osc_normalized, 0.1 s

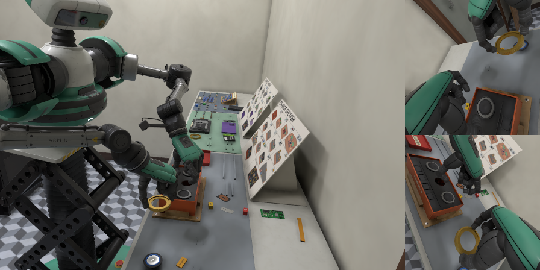R 405 -212 929, 0 1 -100, 77 64 0, 36, tips 15 10 124, 15 78 125, 6 45 63, -10 43 56, -22 42 50. L 434 -67 907, 0 0 -100, -78 63 0, 30, tips 16 -16 107, 16 -78 107, 7 -44 74, -10 -40 66, -21 -39 58. Base. Camera 598 -772 1347, -15 92 -37, 98 18 5

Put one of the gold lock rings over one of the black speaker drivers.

[0.009, 0.034, -0.005, 0.000, 0.000, 0.014, 0.56, 0.000, 0.000, 0.000, 0.000, 0.000, 0.000, 0.000, 0.000, 0.000, 0.000, 0.000, 0.000, 0.000, 0.000, 0.000, -0.003, 0.036, 0.003, 0.000, 0.000, 0.000, 0.38, 0.000, 0.000, 0.000, 0.000, 0.000, 0.000, 0.000, 0.000, 0.000, 0.000, 0.000, 0.000, -0.003, 0.001, 0.007, 0.000, 0.000, 0.000]
